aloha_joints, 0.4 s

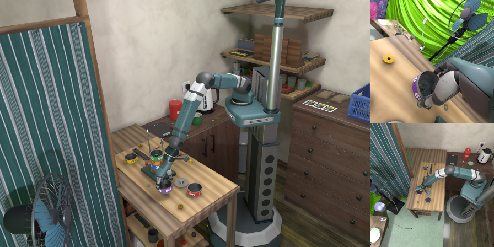R joints -34 63 83 -3 0, 601 382 75, 0 0 -100, 83 56 0, 49, tips 15 3 125, 16 91 126, 6 43 66. Torso joints 792. Base. Camera 659 1692 1116, -13 -88 -46, -98 17 -5
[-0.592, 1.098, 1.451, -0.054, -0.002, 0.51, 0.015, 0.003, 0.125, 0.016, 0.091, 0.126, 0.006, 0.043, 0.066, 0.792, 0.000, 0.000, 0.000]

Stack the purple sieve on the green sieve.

[-0.505, 0.958, 1.471, 0.067, 0.037, 0.36, 0.017, 0.032, 0.123, 0.017, 0.062, 0.125, 0.006, 0.044, 0.064, 0.792, 0.000, 0.000, 0.000]
